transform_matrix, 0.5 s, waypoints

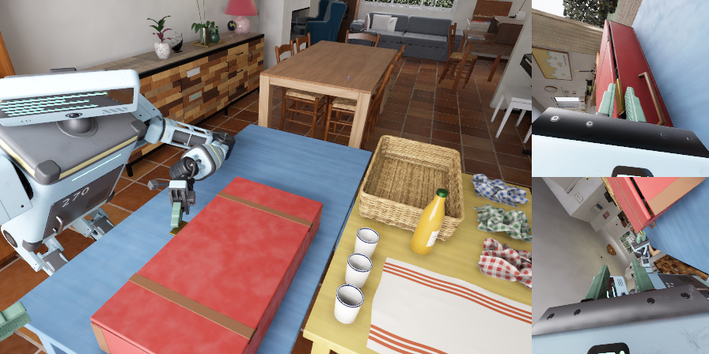R 442 -400 204, 22 98 0, -38 9 -92, 40. L 454 -3 114, 47 -83 -29, -15 25 -96, 19. Base. Camera 967 -540 740, -35 77 -54, 90 44 4
right matrix: 0.901 -0.377 0.216 0.442 -0.198 0.086 0.976 -0.400 -0.386 -0.922 0.003 0.204; gripper: 0.040
left matrix: -0.869 -0.148 0.473 0.454 -0.495 0.252 -0.831 -0.003 0.004 -0.956 -0.292 0.114; gripper: 0.019
base: 0.000 0.000 0.000

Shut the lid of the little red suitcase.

right matrix: 0.901 -0.376 0.215 0.442 -0.197 0.086 0.977 -0.400 -0.386 -0.923 0.004 0.205
left matrix: -0.865 -0.151 0.479 0.456 -0.502 0.261 -0.824 -0.004 0.000 -0.954 -0.301 0.111; gripper: 0.018
